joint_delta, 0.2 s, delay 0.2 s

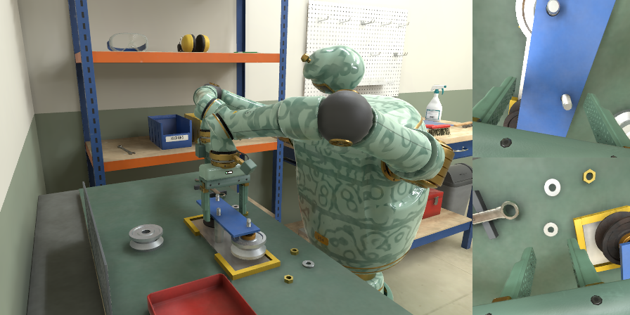R joints 130 47 -104 122 -102 103 -139, 425 -184 113, -1 2 -100, 3 100 2, 40. L joints 128 12 -107 94 142 -94 13, 480 10 100, 0 0 -100, 100 -2 0, 84. Torso joints 234. Base. Camera 822 716 446, -45 -85 -26, -88 47 0

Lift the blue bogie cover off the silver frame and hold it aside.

R503499501498503505497500 L500501500501499501500460
